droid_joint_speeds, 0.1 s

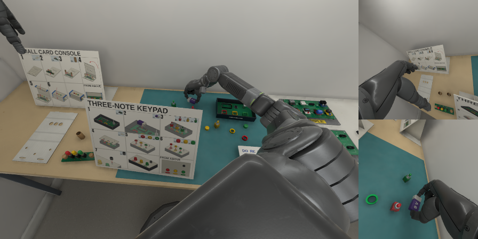R joints 23 54 -19 77 72 -56 -28, 500 -444 53, 0 -1 -100, 92 40 0, 27, tips 15 18 124, 15 75 125, 7 45 64, -10 41 58, -22 41 52. L joints 88 1 -33 65 27 -109 31, 602 59 467, 0 0 -100, -100 0 0, 96, tips 15 12 123, 21 -106 124, 4 -106 125, -13 -107 122, -28 -104 102. Torso joints 361. Base. Head -35 52. Camera 56 -46 643, 49 -35 -80, -57 -82 0

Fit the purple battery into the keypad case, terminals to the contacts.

[-0.27, 0.14, 0.11, 0.33, -0.57, 0.13, 1.17, 0.88, 0.000, 0.000, 0.000, 0.000, 0.000, 0.000, 0.000, 0.000, 0.000, 0.000, 0.000, 0.000, 0.000, 0.000, 0.000, 0.00, 0.00, 0.00, 0.00, 0.00, 0.00, 0.00, 0.00, 0.000, 0.000, 0.000, 0.000, 0.000, 0.000, 0.000, 0.000, 0.000, 0.000, 0.000, 0.000, 0.000, 0.000, 0.000, 0.000, 0.000, 0.000, 0.00, 0.00, 0.00]
